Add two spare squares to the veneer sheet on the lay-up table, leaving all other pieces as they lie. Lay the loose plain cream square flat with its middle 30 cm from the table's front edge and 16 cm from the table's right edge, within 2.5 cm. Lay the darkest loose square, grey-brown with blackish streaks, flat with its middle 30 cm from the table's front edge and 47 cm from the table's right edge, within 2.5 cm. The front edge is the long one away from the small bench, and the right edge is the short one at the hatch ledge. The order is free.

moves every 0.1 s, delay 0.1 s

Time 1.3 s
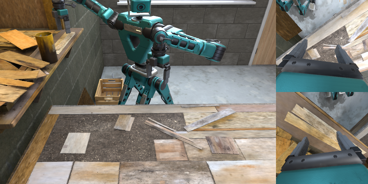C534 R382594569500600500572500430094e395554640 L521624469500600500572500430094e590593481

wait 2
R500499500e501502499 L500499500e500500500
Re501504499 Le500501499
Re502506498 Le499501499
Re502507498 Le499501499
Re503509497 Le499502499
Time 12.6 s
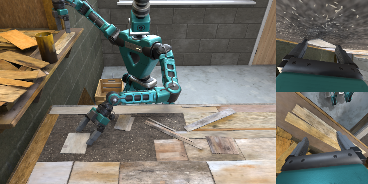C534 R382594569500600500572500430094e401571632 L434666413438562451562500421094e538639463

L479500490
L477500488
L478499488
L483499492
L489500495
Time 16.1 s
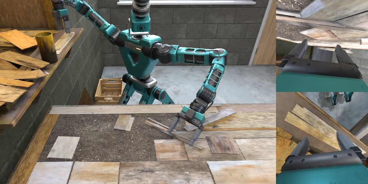C534 R382594569500600500572500430094e401571632 L545657402444559442572499430094e605609500

L552501506500499500500
L552500506
L552500506500499500500
L552501507
L551501507500499500500
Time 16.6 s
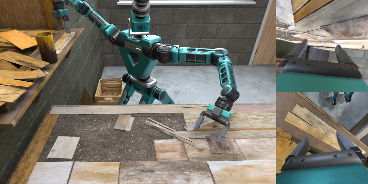C534 R382594569500600500572500430094e401571632 L574657405445559441573500432094e610614511

L550503506500498500500
L546507505499498500500
Re500500501 L531515504499496500500e502515505
L515521502500495500500
L505517500
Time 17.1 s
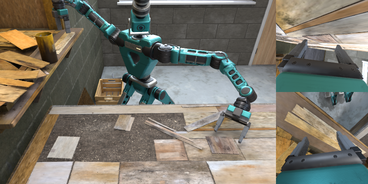C534 R382593569500600500572500430094e401571632 L594663408448558437577499436094e611620515

L501510500500499500500
L500504500
L500503500
hold
hold
L500501500
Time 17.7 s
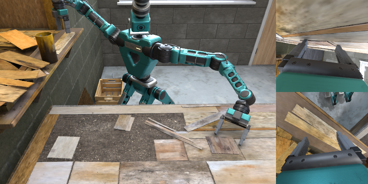C534 R382594569500600500572500430094e401571632 L594665408448558437577499436094e611622515

L500499500
hold
hold
hold
hold
L498500490500497500500
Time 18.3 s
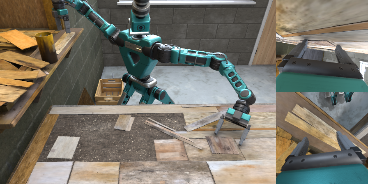C534 R382594569500600500572500430094e401571632 L594665408449558437577499436094e611621515

L495500479500494500500
L490500465500490500500
L485500455500487500500
L477499453500489500500
L470499456500494499500
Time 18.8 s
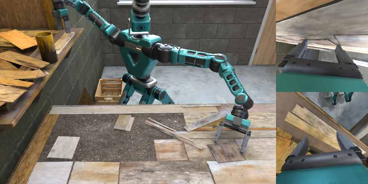C534 R382594569500600500572500430094e401571632 L589665391459558430586500449094e605619500

L463500461499500500500
L457500467499506500500
L452499475500511500500
L448499483500513500500
L445500490500514500500
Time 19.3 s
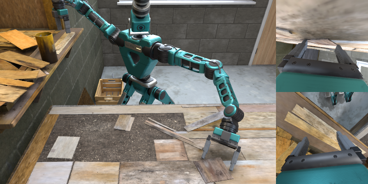C534 R382594569500600500572500430094e401571632 L566664373453558434581500442094e591620481

L445500495500514500500
L445499496500511500500
L447500496500509500500
L447501499500508500500
L450500503500507500500
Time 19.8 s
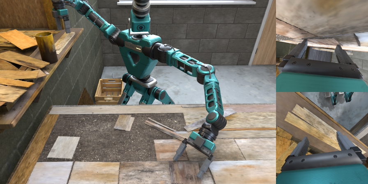C534 R382594569500600500572500430094e401571632 L536665371439558446567500426094e579620472

L452500507500506500500
L454500509500506500500
L455500510500506500500
L458500510500506501500e488497493
L466500508500505501500
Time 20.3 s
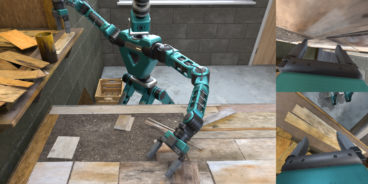C534 R382594569500600500572500430094e401571632 L509665375433558453557500418094e572620468

L478500506500503500500
L489500503
hold
hold
hold
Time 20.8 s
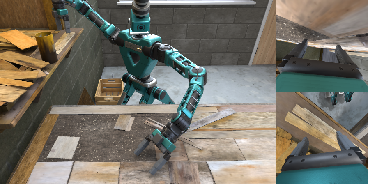C534 R382594569500600500572500430094e401571632 L501665377432558456554500416094e570620467

L502492500
L506484501500499500500
L519481500500497500500
L534484498500496500500
L546491496500496500500
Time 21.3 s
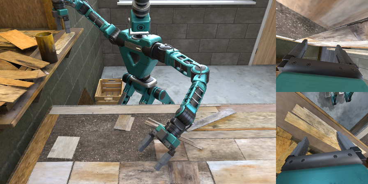C534 R382594569500600500572500430094e401571632 L510657377434558453558500418094e576618470

L551497495500497500500
L554500494500497500500
L553500494500496500500
L552503495500495500500
L547507495500495500500
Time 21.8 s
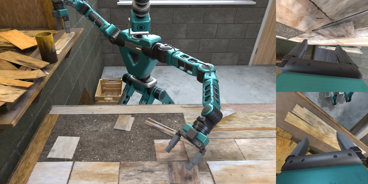C534 R382594569500600500572500430094e401571632 L538657374437558448563500423094e583619475

L532516496500495500500
L515522498500496500500
L506518499500497499500
L502510500
L499504500
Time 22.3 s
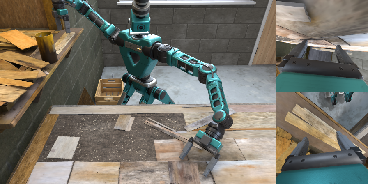C534 R382594569500600500572500430094e401571632 L548665373441558445568500427094e584620476

hold
L500501500500500500500
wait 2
L500503500
L500504500
hold
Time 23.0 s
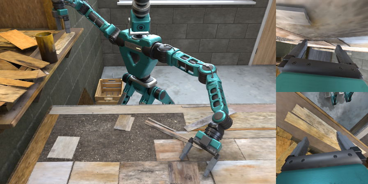C534 R382594569500600500572500430094e401571632 L548665373440558444568500427094e585620476

hold
L500502500
L500500500
hold
hold
L490499498
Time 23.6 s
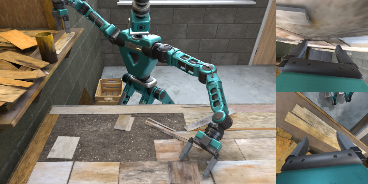C534 R382594569500600500572500430094e401571632 L548665373441558445568500427094e585620476

L478499496
L464499495
L454499496500501501500
L451500500500504501500
L452500505500506500500
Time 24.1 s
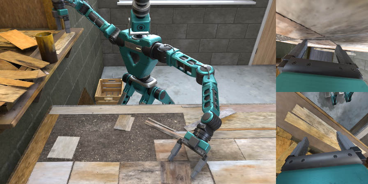C534 R382594569500600500572500430094e401571632 L530665371439558445567500426094e579621472

L454500509500507500500
L455500510500507500500
L457500510500507500500
L462500509500507500500e486496492
L476500506500505500500e490497496
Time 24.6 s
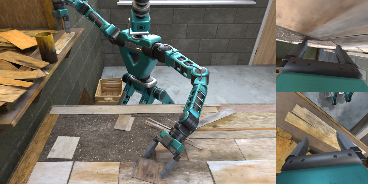C534 R382594569500600500572500430094e401571632 L506665376433558454557500418094e571621468

L489499503
hold
hold
hold
L501495499500496500500
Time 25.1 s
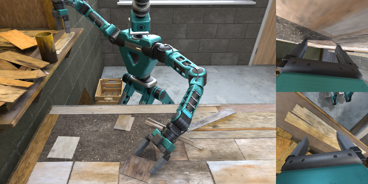C534 R382594569500600500572500430094e401571632 L501665377432558456554500416094e570620467

L502490498501492499500
L502490497502487497500
L501494495502484497500
L499497493502483498500
L499500492503482498500
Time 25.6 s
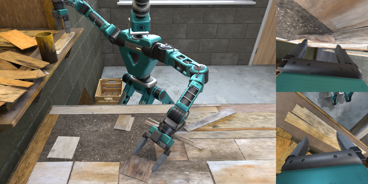C534 R382594569500600500572500430094e401571632 L502661375444561444571499429094e571616468

L500500491503482498500
L500500492503482498500e486489495
L501500492503482499500e484487495
L500499492503482499500e482492494
L501500492503482499500e481498493
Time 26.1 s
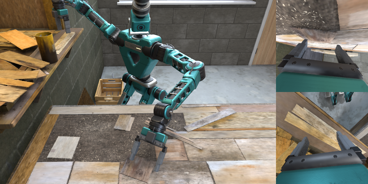C534 R382594569500600500572500430094e401571632 L501661371467566432590500456094e563610465

L501501492503482499500e479500493
L501500492503482499500
L500500492503482499500
L500499492503482500500
L500500493503482500500
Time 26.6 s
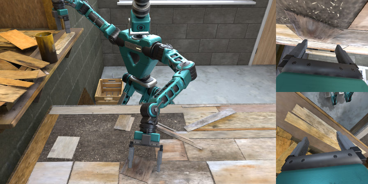C534 R382594569500600500572500430094e401571632 L502661366493571430599500489094e550610462

L500501493503483500500
L501503494503483500500
L501508495503484500500
L500512496502487500500
L500511498501492500500
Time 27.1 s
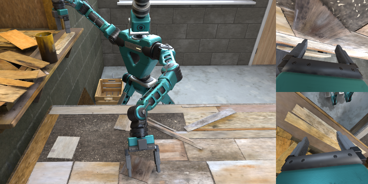C534 R382594569500600500572500430094e401571632 L502664363514575435598500521094e532614461

L500508500
L500504500
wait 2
L500501500
L500500500
L500499500
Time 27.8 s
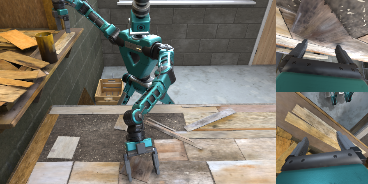C534 R382594569500600500572500430094e401571632 L502666363517575436597500526094e530615461

hold
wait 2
L497500503501500501500
L494501506503500501500
L493501510504500501500
L494501513505500501500
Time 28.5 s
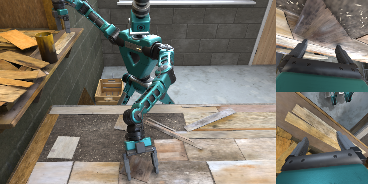C534 R382594569500600500572500430094e401571632 L500666365516577439597500526094e530614461

L497500515506500502500
L499500516506500502500
L500500516506500502500e512491500
L500501516506500501500
L500501516505500501500
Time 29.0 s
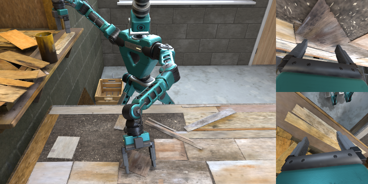C534 R382593569500600500572500430094e401571632 L499666373514584447597500525094e536610461

L500501516505500501500
L500501516505500501500
L499501517504500502500
L500500517503500501500
L500500515503500501500
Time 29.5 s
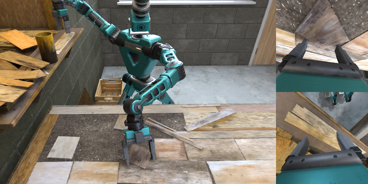C534 R382594569500600500572500430094e401571632 L499666382512588454597500525094e543608461

L499501509
hold
L500500500
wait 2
L500500502
L500500504
